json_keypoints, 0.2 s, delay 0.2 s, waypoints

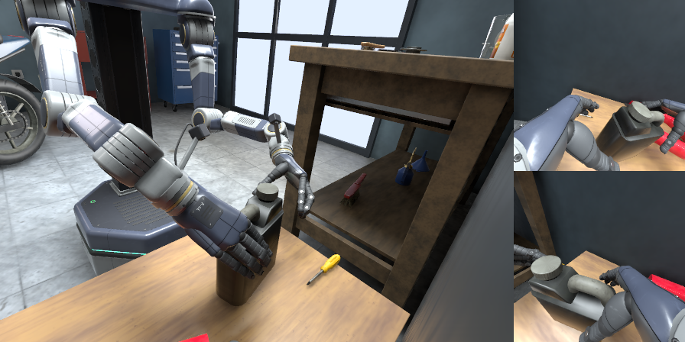R 700 -88 134, -12 48 -87, 97 24 0, 96, tips 15 -12 123, 21 105 125, 4 106 125, -13 107 122, -28 104 102. L 655 70 139, 23 -84 -49, -97 -26 0, 96, tips 16 12 123, 21 -106 124, 5 -107 125, -12 -107 121, -28 -104 102. Camera 966 -333 453, -63 65 -43, 69 72 8
{"right": {"points": [714.9, -146.3, 237.6, 643.9, -102.3, 133.8, 756.5, -74.4, 133.3], "thumb": [15.5, -12.3, 122.9], "index": [21.4, 104.8, 124.6], "middle": [4.0, 106.3, 125.4], "ring": [-12.6, 107.2, 122.0], "little": [-28.0, 104.3, 102.0]}, "left": {"points": [628.0, 170.6, 198.1, 599.1, 54.8, 138.8, 711.1, 84.7, 139.2], "thumb": [15.6, 12.3, 122.5], "index": [21.1, -105.9, 124.2], "middle": [4.5, -106.6, 125.0], "ring": [-12.5, -107.0, 121.4], "little": [-27.9, -104.3, 102.2]}}

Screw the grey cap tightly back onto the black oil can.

{"right": {"points": [715.0, -146.5, 237.4, 644.0, -102.6, 133.5, 756.6, -74.7, 133.1], "thumb": [15.5, -12.4, 122.8], "index": [21.4, 106.0, 124.1], "middle": [3.9, 105.9, 125.3], "little": [-27.9, 104.9, 102.7]}, "left": {"points": [627.8, 172.9, 200.2, 598.4, 57.7, 140.1, 710.5, 87.4, 140.1], "thumb": [15.9, 12.7, 122.7], "index": [21.0, -105.8, 124.3], "middle": [4.6, -106.8, 124.9], "ring": [-12.3, -106.3, 121.6], "little": [-27.9, -104.8, 102.1]}}
